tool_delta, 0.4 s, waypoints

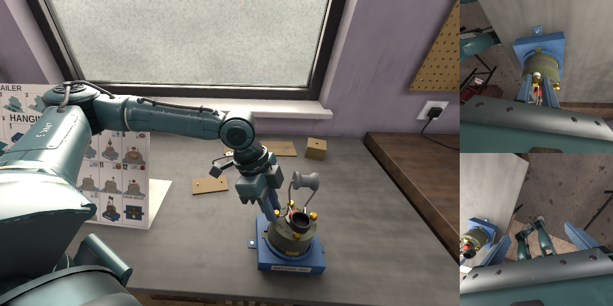R 396 239 37, 0 100 0, 57 0 -82, 110. L 96 381 282, 39 90 -19, 45 0 90, 21. Base. Camera 523, 0 61 79, 100 0 0

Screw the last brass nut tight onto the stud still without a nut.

R501500500 L497495501463500422500 B500500500
